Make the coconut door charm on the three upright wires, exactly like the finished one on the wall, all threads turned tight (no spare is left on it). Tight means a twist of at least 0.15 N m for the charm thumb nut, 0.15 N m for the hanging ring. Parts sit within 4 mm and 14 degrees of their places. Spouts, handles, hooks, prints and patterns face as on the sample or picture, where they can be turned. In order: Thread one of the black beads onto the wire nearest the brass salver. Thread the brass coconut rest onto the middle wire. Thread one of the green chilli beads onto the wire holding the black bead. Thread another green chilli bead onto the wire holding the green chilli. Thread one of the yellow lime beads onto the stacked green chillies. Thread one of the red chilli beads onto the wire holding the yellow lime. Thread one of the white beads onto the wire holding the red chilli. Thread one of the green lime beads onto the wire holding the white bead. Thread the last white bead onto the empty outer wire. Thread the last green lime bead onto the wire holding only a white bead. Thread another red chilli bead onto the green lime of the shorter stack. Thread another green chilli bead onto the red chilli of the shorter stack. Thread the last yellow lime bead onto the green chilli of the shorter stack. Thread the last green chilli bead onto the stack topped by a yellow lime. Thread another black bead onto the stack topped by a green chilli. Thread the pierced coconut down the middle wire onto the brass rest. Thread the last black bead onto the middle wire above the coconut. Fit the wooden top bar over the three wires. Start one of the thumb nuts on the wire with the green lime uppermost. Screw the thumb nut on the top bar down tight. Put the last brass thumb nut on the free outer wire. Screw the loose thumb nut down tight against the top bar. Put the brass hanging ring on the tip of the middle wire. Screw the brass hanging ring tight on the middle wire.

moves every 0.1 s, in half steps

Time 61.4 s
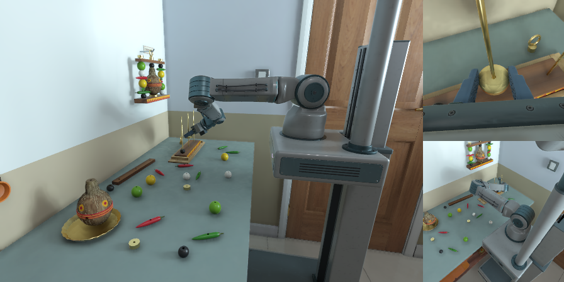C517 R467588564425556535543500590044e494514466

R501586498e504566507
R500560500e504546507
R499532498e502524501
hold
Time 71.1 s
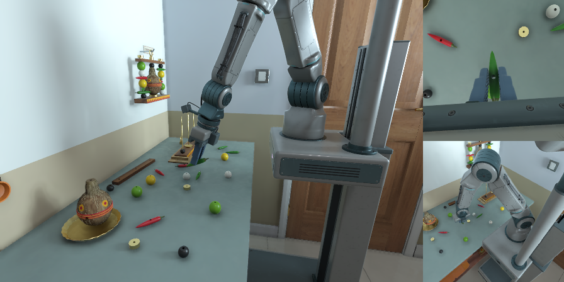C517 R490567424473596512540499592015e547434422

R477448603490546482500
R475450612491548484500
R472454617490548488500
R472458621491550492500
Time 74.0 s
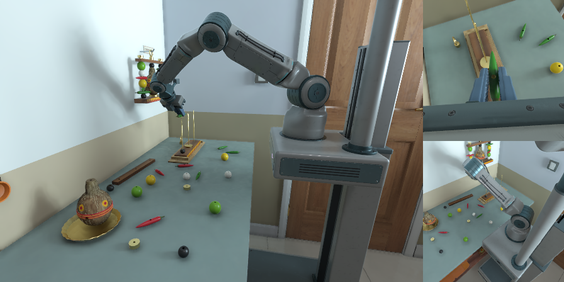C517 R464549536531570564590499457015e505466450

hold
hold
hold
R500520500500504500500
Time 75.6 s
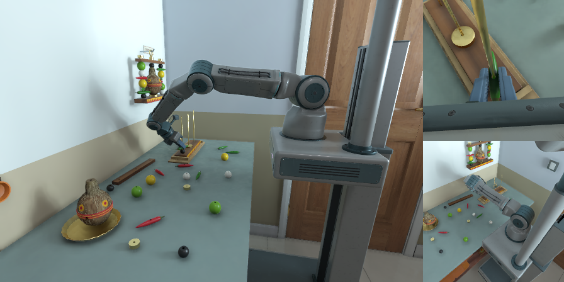C517 R464593536547571554576499435015e494501460

hold
R500500500500500500516
hold
hold
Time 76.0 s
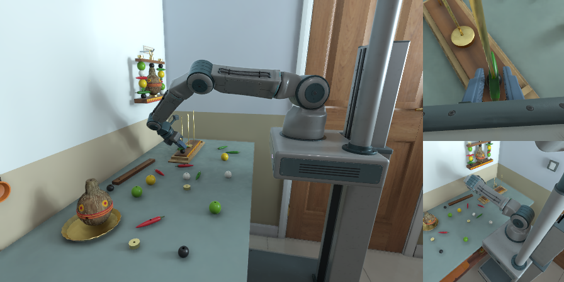C517 R464593536546571554576499435028e494501460

hold
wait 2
R490484486
R479466471502498499500
R473450443507494496500e501484448
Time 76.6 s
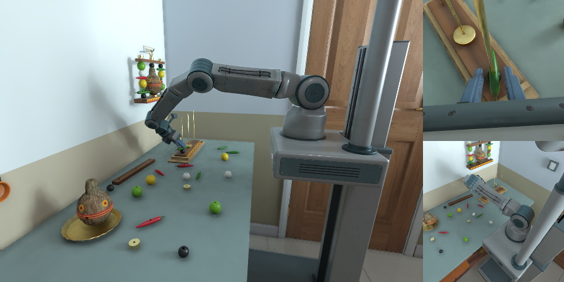C517 R462590533546570554576499435031e494500458

R481446422512490490500e505482419
R514464406522482483500
R547490400531472478500
R566512399528466483500
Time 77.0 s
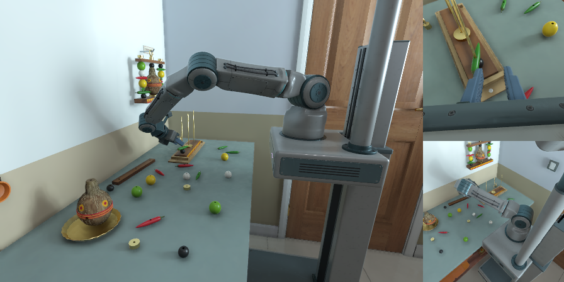C517 R464583515545556570584499446031e497497434

R568522400520466490500
R569532402507466496500
R568538405494466502500
R566542407476468505500e563456417
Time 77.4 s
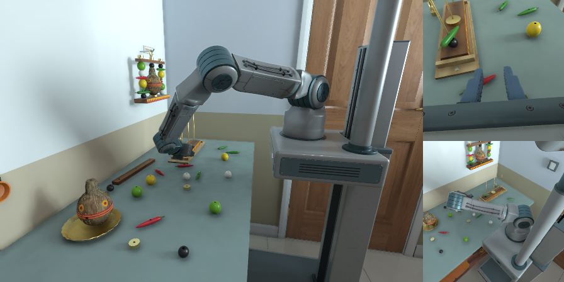C517 R479589494526550583595500470031e509495406

R560540415464472506500
R544532439464478506500
R526520463472486504500
R510510484484494503500
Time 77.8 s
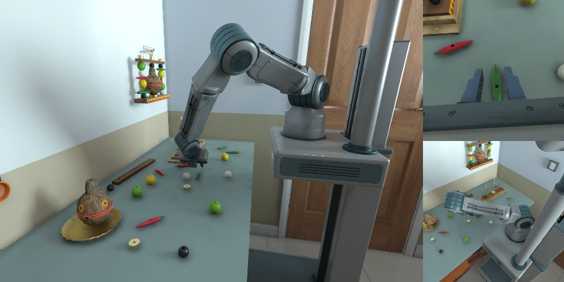C517 R489596480510569572599499487031e517484399

hold
R500502500
hold
R500500500
hold
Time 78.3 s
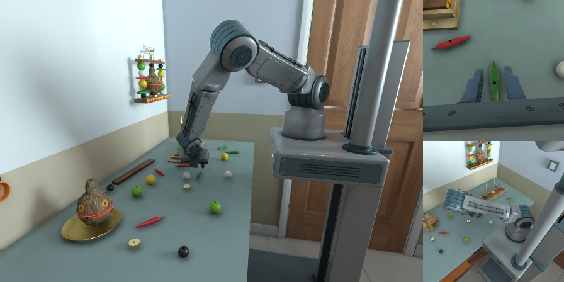C517 R489596479509570570599500487031e517482400

R500510500
R500530500
R500544500
R500546500
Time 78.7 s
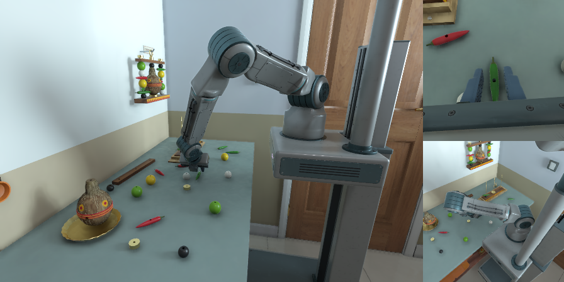C517 R489602479509570570599499487031e515487400

R500534500
R500518500
hold
hold
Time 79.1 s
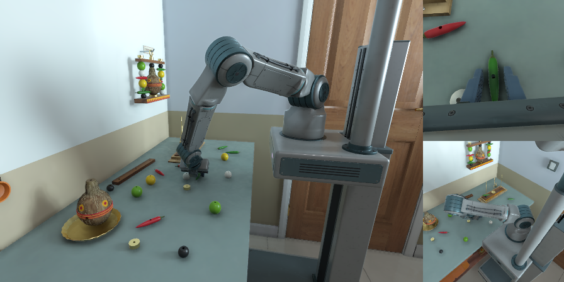C517 R489606479509570570599500487031e514492400

hold
R500498500500500500477
hold
hold
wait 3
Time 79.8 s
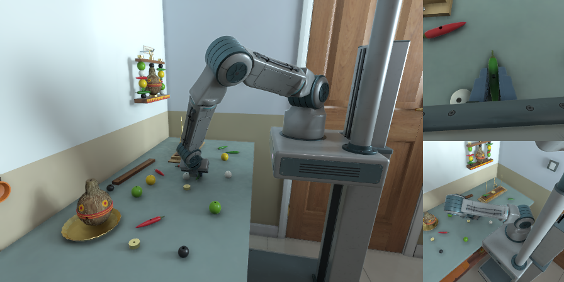C517 R489606479509570570599499487015e514491400

R501474502
R497444505
R491412519500496500500
R482390537500492500500
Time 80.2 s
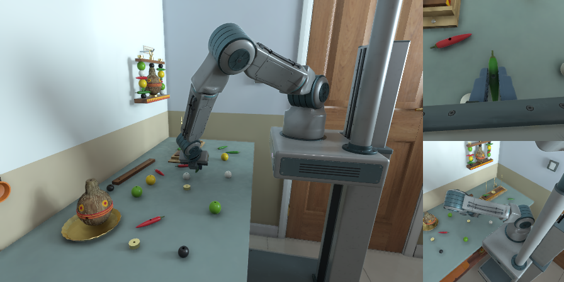C517 R488595481508570571599500489015e516482401

R476380551500490500500
R475378562500488500500e527410540
R471382569502488499500
R467386572502486499500
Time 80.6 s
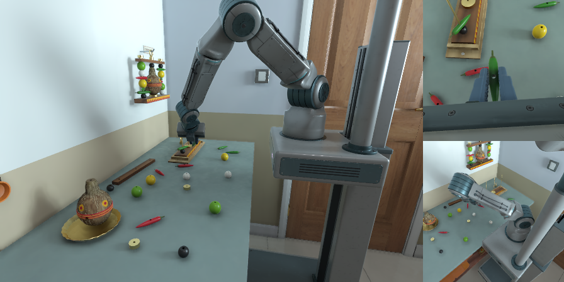C517 R482570493502571571600499497015e522462410

R462392582500486500500
R459402592500486500500
R455416601502488499500
R450432607502488499500
